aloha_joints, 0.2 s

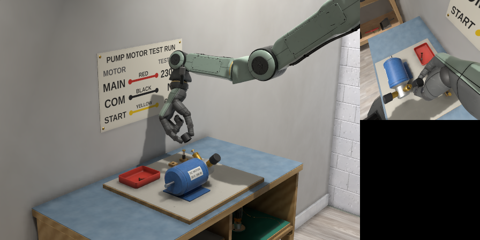R joints 12 45 45 23 -101 -25, 653 -27 162, -66 18 -73, 71 45 -54, 11, tips 19 36 148, 20 79 150, 8 54 76, -13 51 67. Torso joints 789. Base. Camera -63 1484 751, 42 -86 -30, -90 -44 0
[0.214, 0.792, 0.777, 0.396, -1.756, -0.430, 0.10, 0.019, 0.036, 0.148, 0.020, 0.079, 0.150, 0.008, 0.054, 0.076, -0.013, 0.051, 0.067, 0.789, 0.000, 0.000, 0.000]

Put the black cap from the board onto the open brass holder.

[0.210, 0.817, 0.689, 0.418, -1.730, -0.458, 0.00, 0.020, 0.046, 0.146, 0.021, 0.070, 0.148, 0.009, 0.054, 0.075, -0.013, 0.050, 0.068, 0.789, 0.000, 0.000, 0.000]
